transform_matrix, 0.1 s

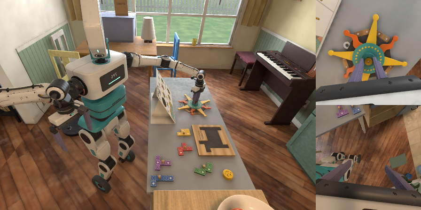R 240 -370 320, 0 0 -100, 0 -100 0, 128. L 525 541 47, -1 0 -100, 33 95 0, 34. Base. Camera 779 -637 917, -36 69 -62, 87 49 3
right matrix: 1.000 0.000 0.000 0.240 0.000 -1.000 0.000 -0.370 0.000 0.000 -1.000 0.320; gripper: 0.128
left matrix: -0.946 0.325 -0.006 0.525 0.325 0.946 0.002 0.541 0.006 0.000 -1.000 0.047; gripper: 0.034
base: 0.000 0.000 0.000

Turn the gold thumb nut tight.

right matrix: 1.000 0.000 0.000 0.239 0.000 -1.000 0.000 -0.370 0.000 0.000 -1.000 0.320
left matrix: -0.943 0.334 0.003 0.525 0.334 0.943 0.005 0.541 -0.001 0.005 -1.000 0.047; gripper: 0.000
